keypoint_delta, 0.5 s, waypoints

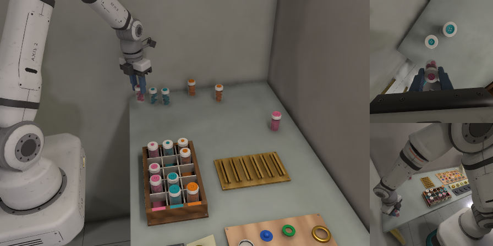R -196 612 1000, 1 100 1, 80 0 -60, 30. Base. Camera 704, -3 61 79, 100 5 0

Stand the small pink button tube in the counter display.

R520417409504501497496501503
